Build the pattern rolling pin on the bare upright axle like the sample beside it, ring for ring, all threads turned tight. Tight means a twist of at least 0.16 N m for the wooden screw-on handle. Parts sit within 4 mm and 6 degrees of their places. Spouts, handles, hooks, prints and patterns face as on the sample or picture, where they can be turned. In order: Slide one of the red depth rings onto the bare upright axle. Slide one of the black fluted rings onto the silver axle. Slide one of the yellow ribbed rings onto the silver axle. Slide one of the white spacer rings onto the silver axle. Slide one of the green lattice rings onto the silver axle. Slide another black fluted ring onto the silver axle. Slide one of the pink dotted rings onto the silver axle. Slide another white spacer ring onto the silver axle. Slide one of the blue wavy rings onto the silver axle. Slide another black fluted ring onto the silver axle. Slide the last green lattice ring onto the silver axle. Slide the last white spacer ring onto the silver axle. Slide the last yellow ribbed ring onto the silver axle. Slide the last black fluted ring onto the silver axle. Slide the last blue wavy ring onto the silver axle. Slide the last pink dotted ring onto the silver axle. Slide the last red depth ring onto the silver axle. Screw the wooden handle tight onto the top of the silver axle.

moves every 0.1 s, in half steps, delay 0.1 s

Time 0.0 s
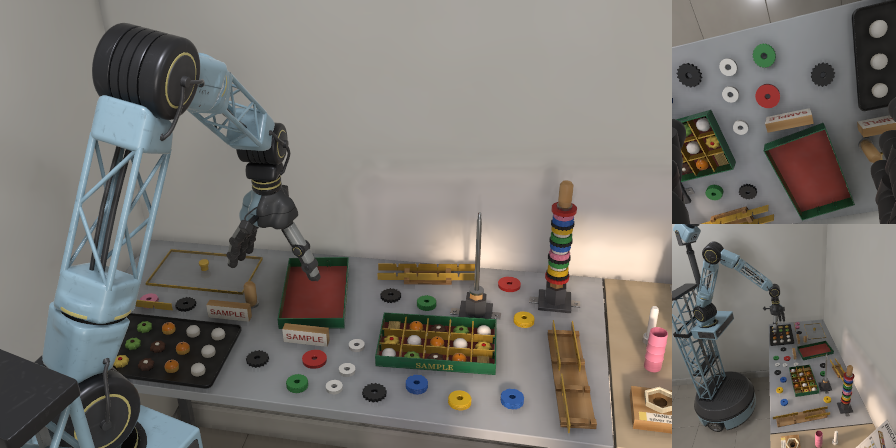C531 R454736606500600500413500549152t500408676i530590678m500590678r470590678e429596518

hold
R500498500
R500490500e500492500
R500482500e500482500
R500474500e501472502
R500466500e501464502
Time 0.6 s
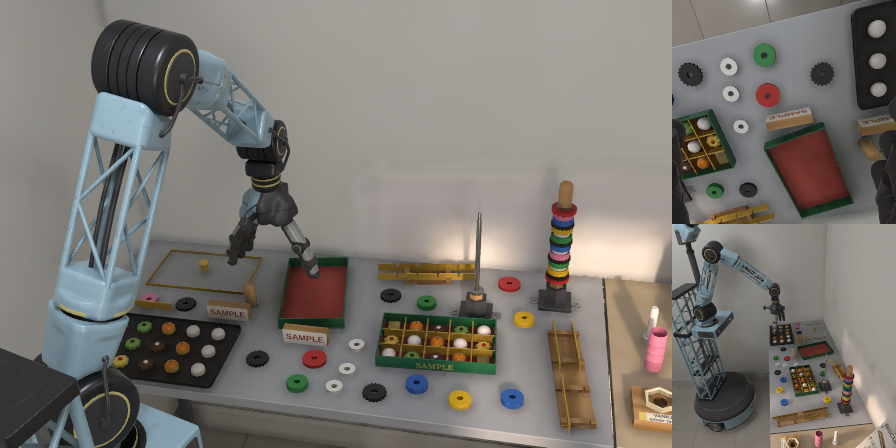C531 R454733606500600500413500549152t500408676i530590678m500590678r470590678e428594518

R500458500e500458500
R500450500e498456497
R500446500e496456495
R500454500e498458497
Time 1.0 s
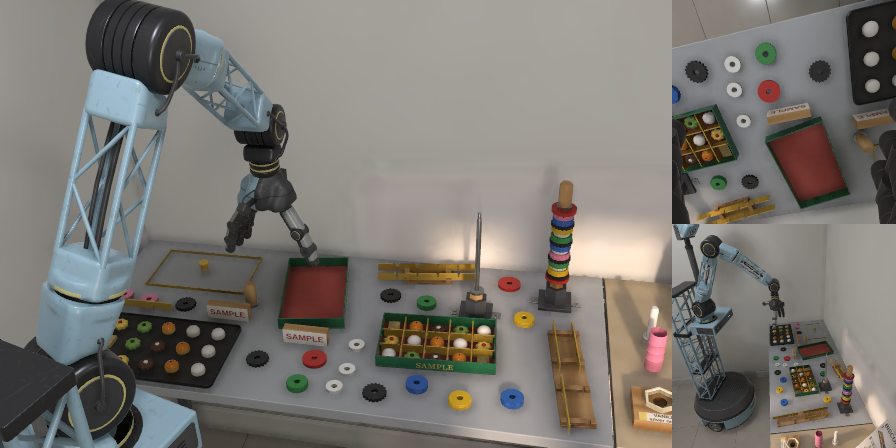C531 R454724606500600500413500549152t500408676i530590678m500590678r470590678e428585518

R500460500e500460500
R500462500e500460500
R500462500e501460502
R500460500e500460500
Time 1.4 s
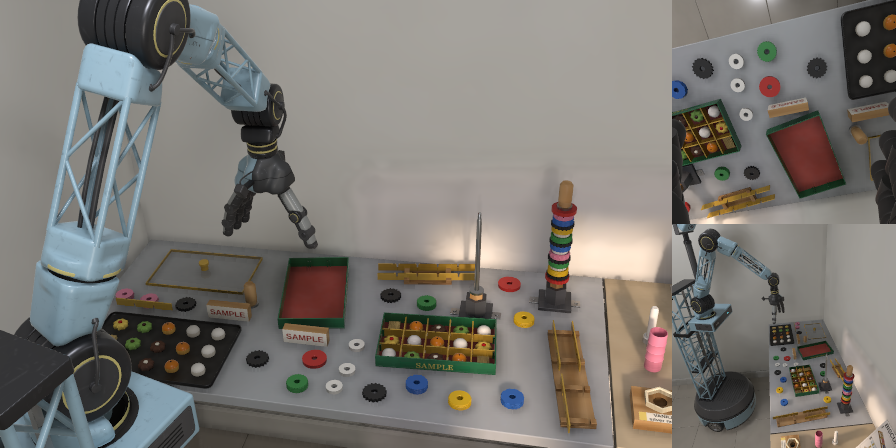C531 R454715606500600500413500549152t500408676i530590678m500590678r470590678e428576517

R500460500e500460500
R500458500e500460500
R502460499e500460500
R502462499e500460500
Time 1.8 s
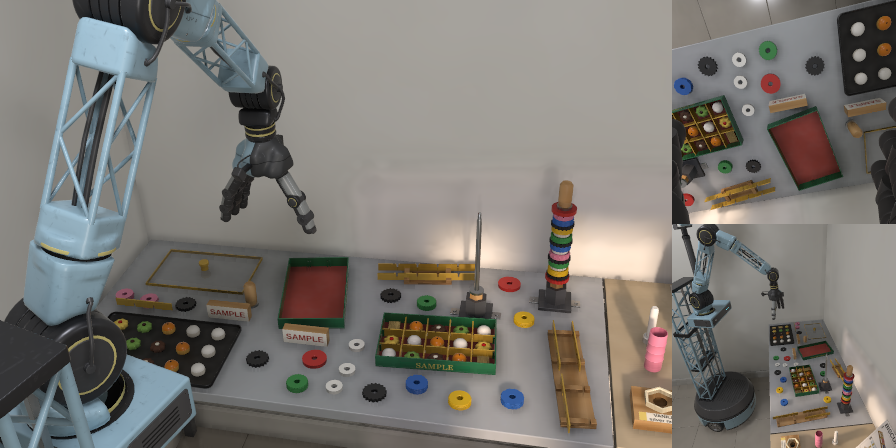C531 R454706606500600500413500549152t500408676i530590678m500590678r470590678e428567517

R499460498e500460500
R498458501e500460500
R500460500e501460502
R500460500e501458502
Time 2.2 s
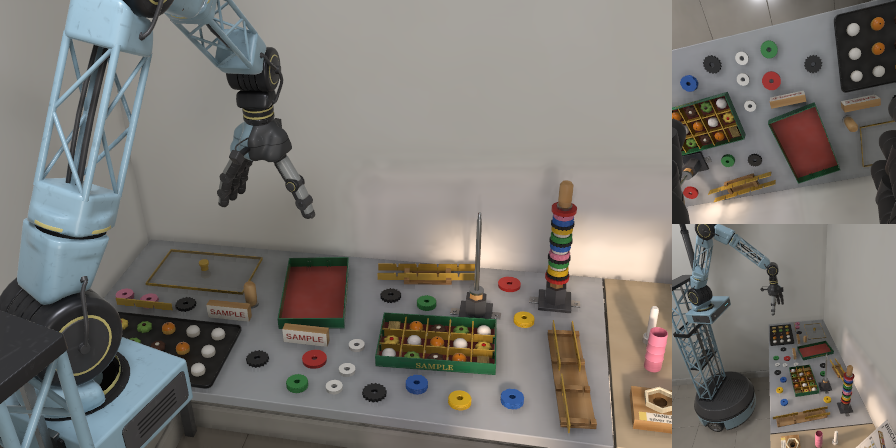C531 R454697606500600500413500549152t500408676i530590678m500590678r470590678e428559517

R500458500e500458500
R500458500e500458500
R500458500e500458500
R500460500e500458500
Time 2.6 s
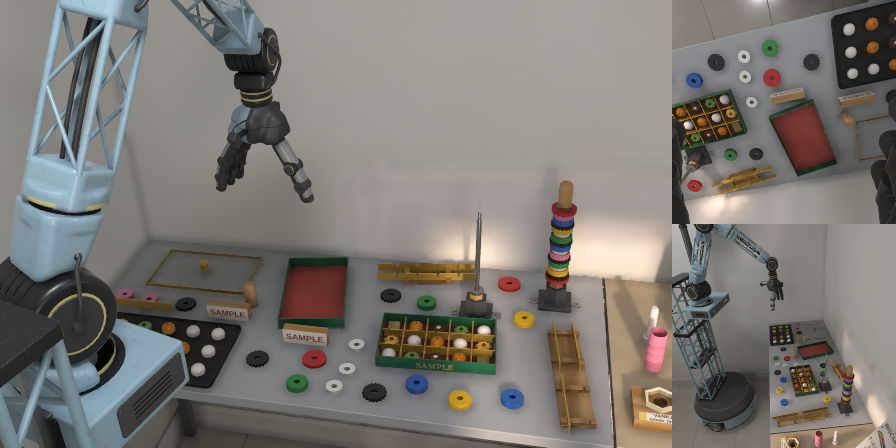C531 R454688606500600500413500549152t500408676i530590678m500590678r470590678e428549517

R500460500e500460500
R500460500e500460500
R502458499e500460500
R502460499e500460500
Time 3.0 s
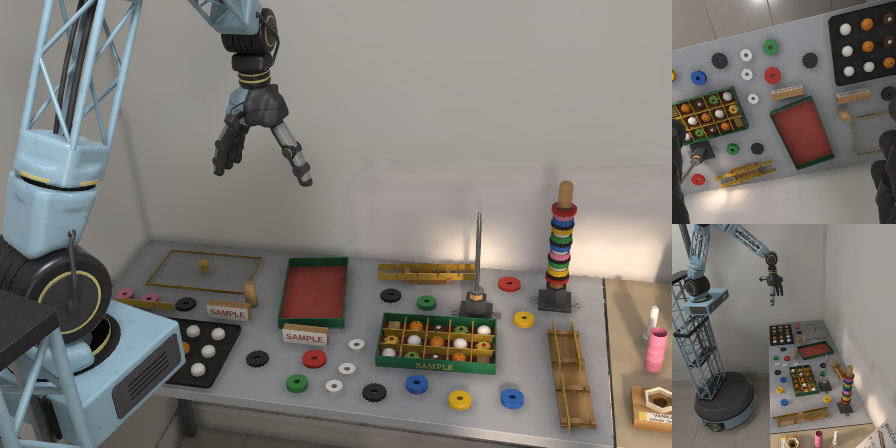C531 R454679606500600500413500549152t500408676i530590678m500590678r470590678e428540517

R500462500e500460500
R500464500e501460502
R500468500e504462505
R500476500e504468505
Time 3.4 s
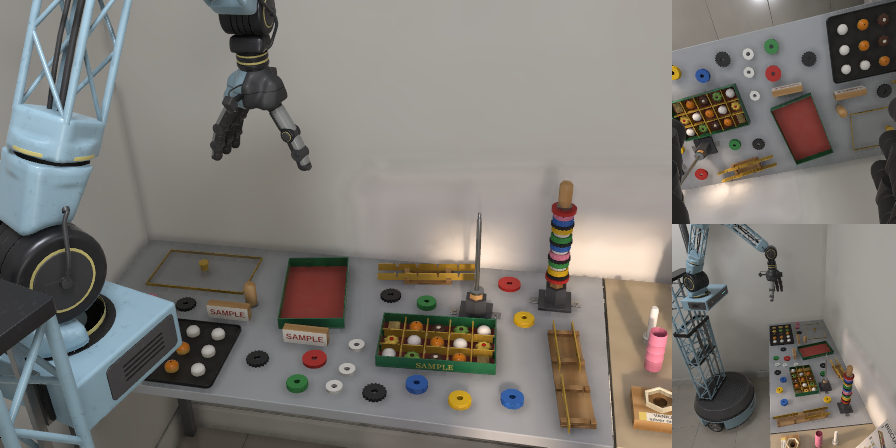C531 R454672606500600500413500549152t500408676i530590678m500590678r470590678e428532518

R500484500e501480502
hold
hold
hold
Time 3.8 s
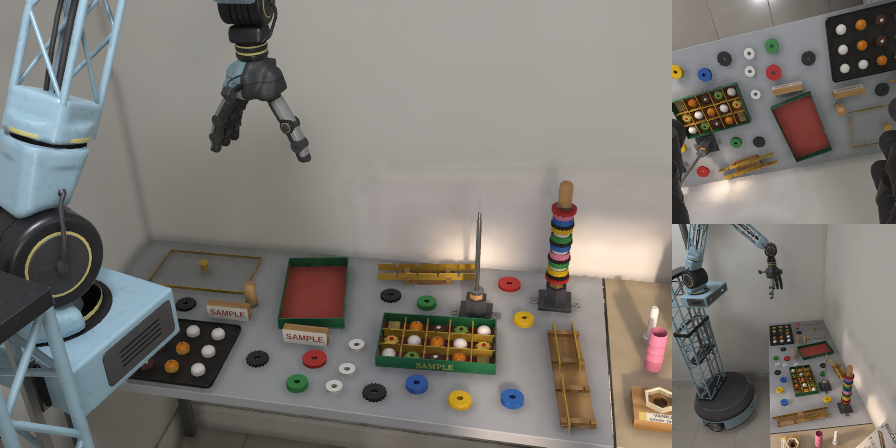C531 R454667606500600500413500549152t500408676i530590678m500590678r470590678e429527518

hold
hold
B506500496
B515500488
B526499478
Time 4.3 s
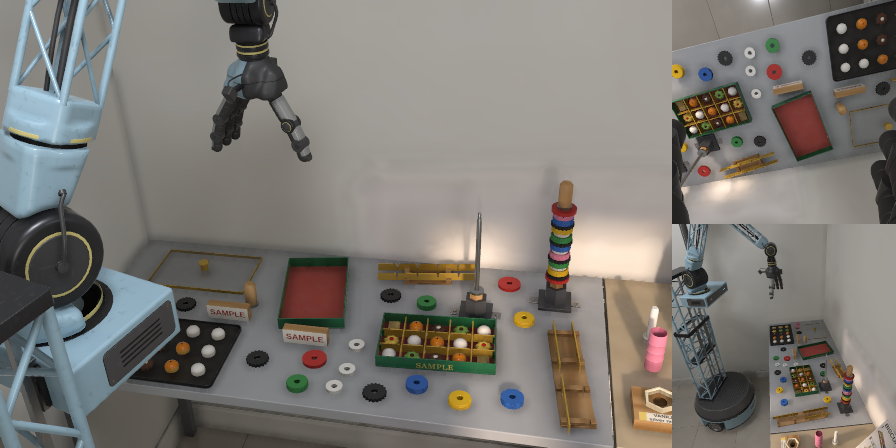C531 R455667607500600500413500549152t500408676i530590678m500590678r470590678e429527519

B536499470
B545499465
R503500500 B553498458
B559497451
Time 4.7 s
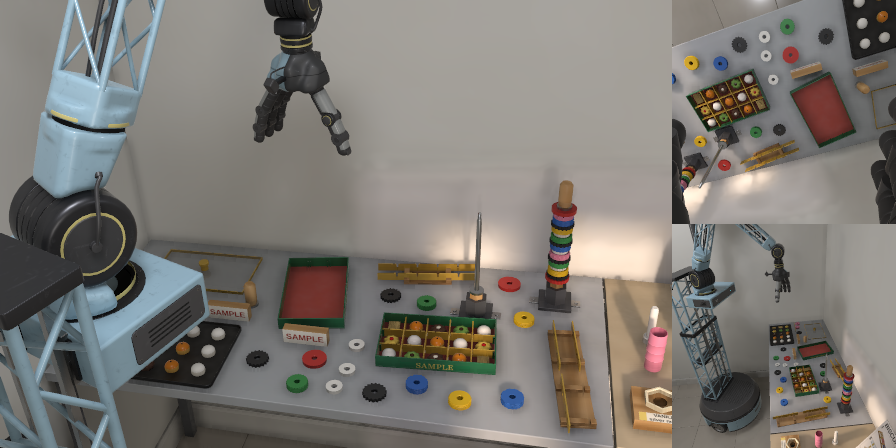C531 R478667614500600500418500557152t500408676i530590678m500590678r470590678e441527528

B563497449
B565497449
B566497447
B566497447
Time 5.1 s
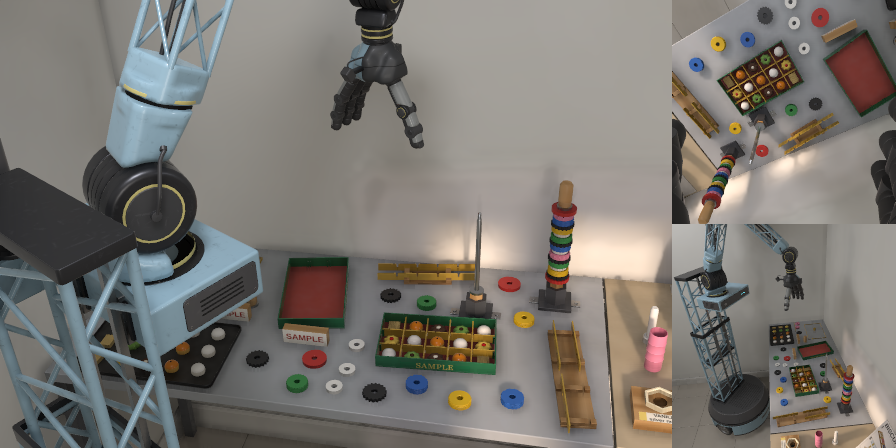C531 R516667620500600500428500570152t500408676i530590678m500590678r470590678e466527540

B563497450
B558497454
B551498459
B543498466
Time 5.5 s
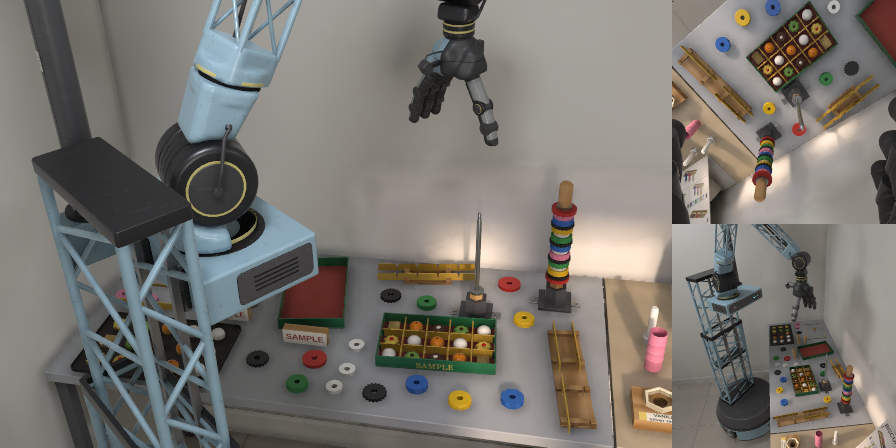C531 R554667621499600500440500580152t500408676i530590678m500590678r470590678e492527550

B534499473
R496498498 B524499481
B514499489
R494498499
